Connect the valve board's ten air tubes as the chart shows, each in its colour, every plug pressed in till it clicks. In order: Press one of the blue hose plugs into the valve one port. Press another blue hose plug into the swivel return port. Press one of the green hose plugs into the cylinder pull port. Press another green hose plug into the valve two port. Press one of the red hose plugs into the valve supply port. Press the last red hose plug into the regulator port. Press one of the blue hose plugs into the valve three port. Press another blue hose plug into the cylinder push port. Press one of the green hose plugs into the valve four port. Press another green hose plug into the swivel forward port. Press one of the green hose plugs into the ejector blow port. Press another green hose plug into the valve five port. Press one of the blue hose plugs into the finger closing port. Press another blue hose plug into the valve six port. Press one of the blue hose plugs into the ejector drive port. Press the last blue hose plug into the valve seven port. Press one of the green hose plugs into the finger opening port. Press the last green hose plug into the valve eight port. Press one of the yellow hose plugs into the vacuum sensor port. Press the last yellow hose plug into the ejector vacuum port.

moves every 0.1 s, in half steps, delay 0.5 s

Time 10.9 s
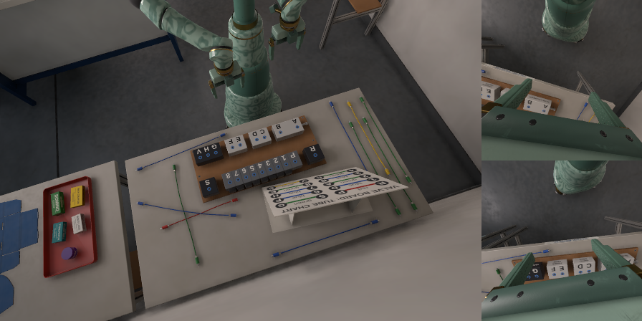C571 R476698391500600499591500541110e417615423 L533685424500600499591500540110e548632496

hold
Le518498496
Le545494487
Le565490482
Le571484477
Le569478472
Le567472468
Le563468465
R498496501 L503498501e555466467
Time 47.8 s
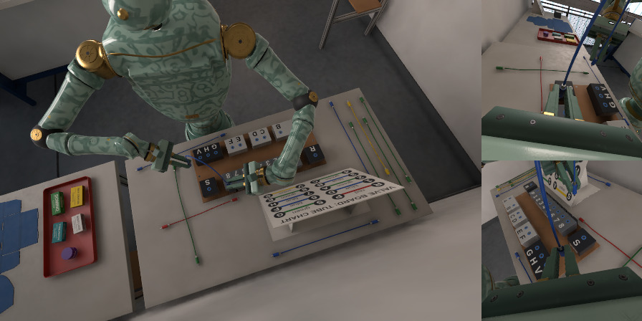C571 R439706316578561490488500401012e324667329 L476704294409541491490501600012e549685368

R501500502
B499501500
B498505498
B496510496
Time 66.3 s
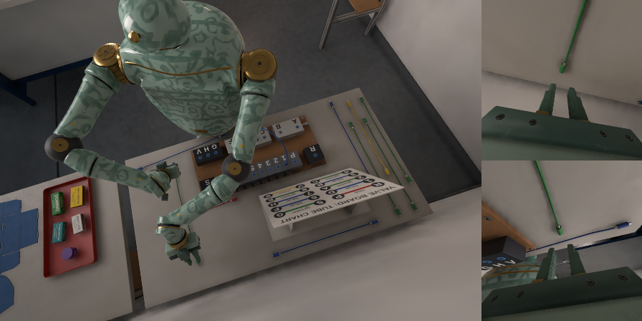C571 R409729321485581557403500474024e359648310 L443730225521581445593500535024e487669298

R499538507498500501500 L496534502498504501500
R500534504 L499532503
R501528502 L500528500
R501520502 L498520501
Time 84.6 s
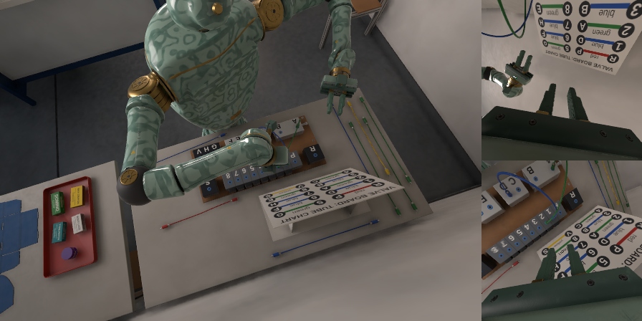C571 R522679304535593507594465495024e435624275 L569672345474500403596489474024e579655469

R499496498493500503500 L498498492489510472500
R498498501
L498498501500500500500
hold
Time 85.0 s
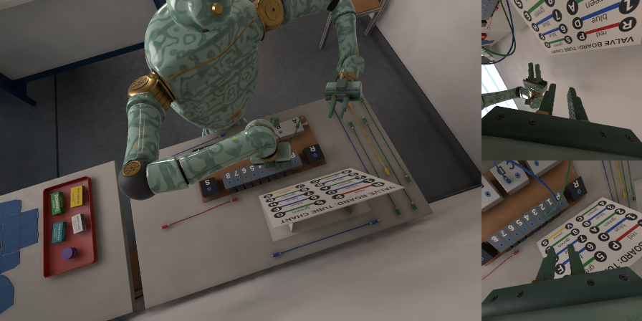C571 R521677303529595496596471500024e439619278 L569670341459497409579448466024e582660462

R499500498498500501500 L499498498497502495500
R498498496493500503500 L497500493490512474500
R500498496488500508500 L497500488483520455500
R499498494486502509500 L498502486482524449500
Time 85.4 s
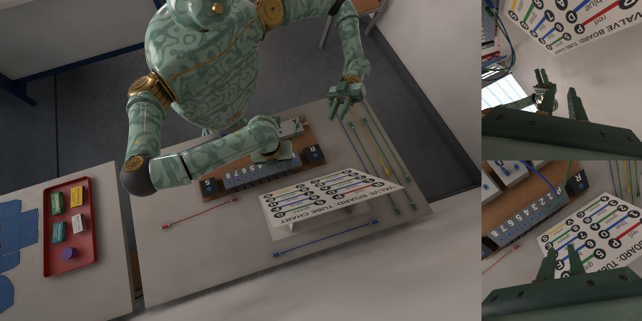C571 R521677303528596493596472501024e440618279 L568670340455498411570437466024e582661460

R499498494486502509500 L497502484481526447500
R497498495488502508500 L497504484482528449500
R499498494487502506500 L498504486484528448500
R499498494487502506500 L498506486486528447500
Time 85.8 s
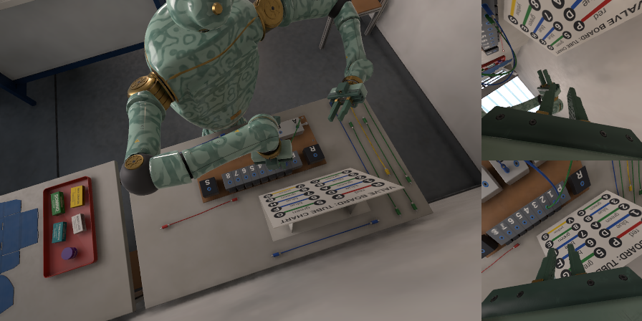C571 R521677302525596489597475502024e441616280 L568670339448501415555424466024e584662457

R497498495488504508500 L498506487488530448500
R497498495488504508500 L498506487491532449500
R499498494488504508500 L500506487491534449500
R499498494488504508500 L500508487494534450500
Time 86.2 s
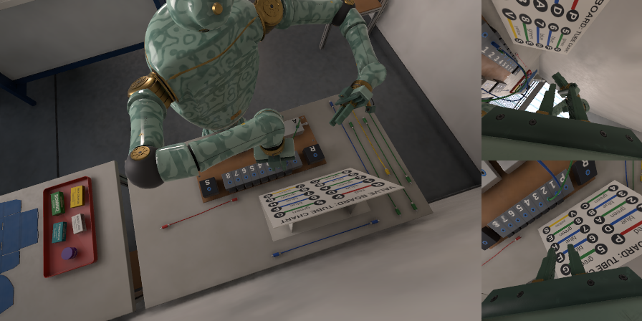C571 R521677300520596479598480503024e445612283 L568671335434513426515406470024e587662447

R497498495487504506500 L501508488496534449500
R498498496487504506500 L502506490496534451500
R498498496489504505500 L504506489498536450500
R498498496490506507500 L506508488503538450500
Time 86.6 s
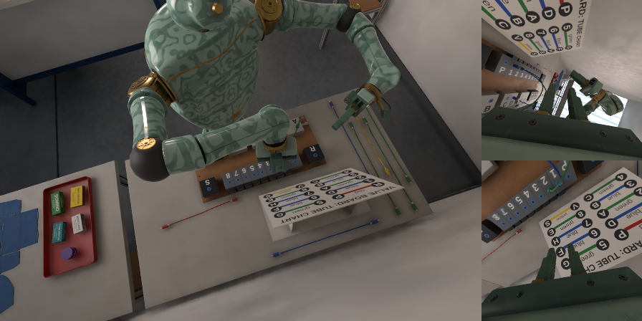C571 R521677299514595470599486502024e449609286 L568673332428535440472406479024e589659435

R497498495490506507500 L506508488508538452500
R499498494489506505500 L506506490508538452500
R497498495489506505500 L508506489510540451500
R498496496489508505500 L510506489513540452500
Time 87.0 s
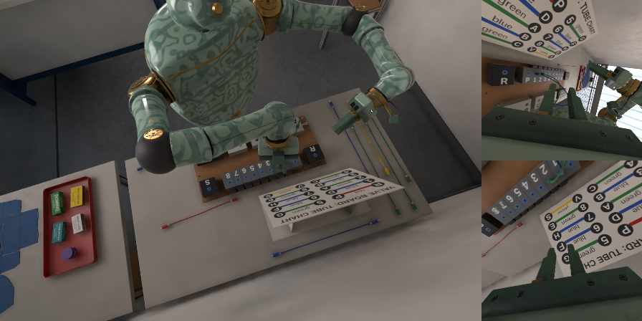C571 R521677298508592462600491500024e453607289 L568675330432560457437423494024e590652424

R498496496489508505500 L510504489513540454500
R499498494489508505500 L510504489516538455500
R497498495489508505500 L513502490521538455500
R497498495491510504500 L512500488522538454500
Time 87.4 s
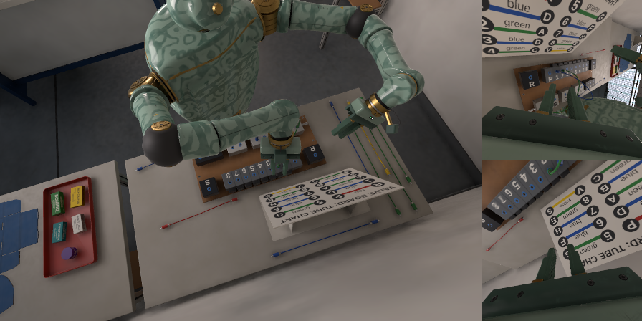C571 R521677296502589455600495495024e457605293 L570677328448583479414450511024e588641410

R498498496491510504500 L512500488523536456500
R499498498491510504500 L512500488521532461500
R499496498493508503500 L511498490518526467500
R499498498495504503500 L507498492513518476500
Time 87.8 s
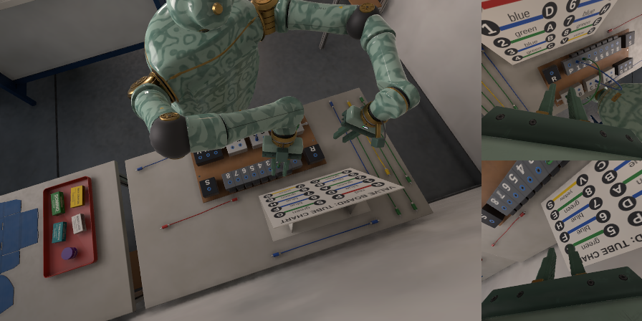C571 R521676295496585448599498489024e461603297 L573678325476597501408477533024e582629396

R497498499496502502500 L503498496508512485500
R498498501498502501500 L502498499503506492500
hold
R501500502
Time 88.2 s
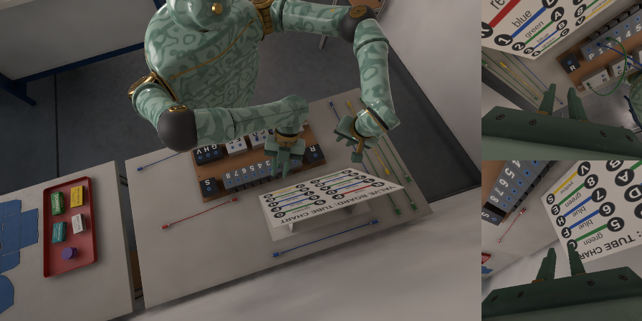C571 R521676294490582444598500483024e465603300 L576678322506598519415496552024e572621385

hold
hold
hold
L497500499
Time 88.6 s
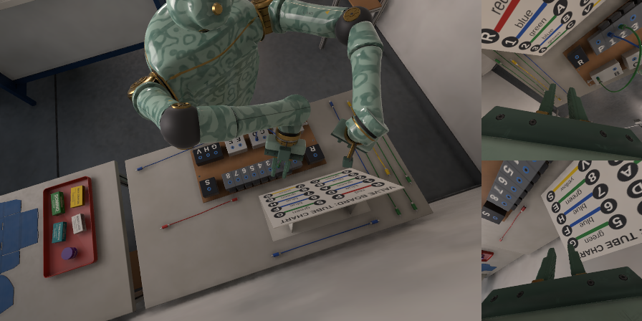C571 R520676294488581442598501481024e466602301 L576678322515596522417500556024e570620382

hold
hold
L498500501
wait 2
B499499496
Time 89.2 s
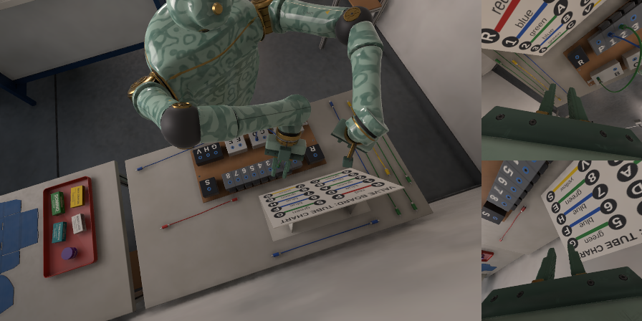C571 R521676294488581442598501481024e466603301 L576678322515596522417500556024e569620382

B495496485
B490493472
B486490459
B483487447
B479485437
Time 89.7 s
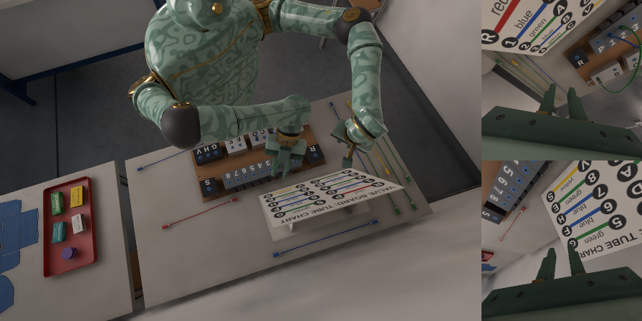C571 R520676294488581442598501481024e465603301 L576678321515597522418500557024e569620381

L498498501 B476483430
B475482425
B474482423
B474482423
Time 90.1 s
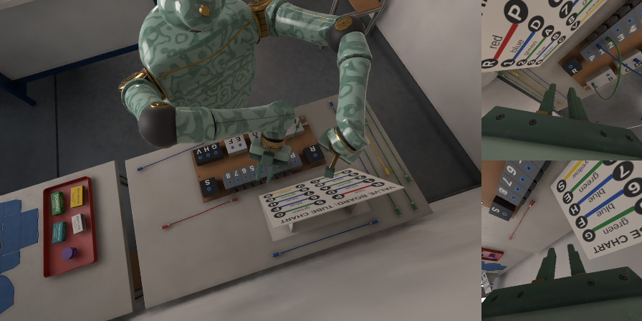C571 R501676289481581444595501470024e447603302 L559678310517597520425500566024e560620370

B475483427
R501498502 B477484433
B480485441
B484487450
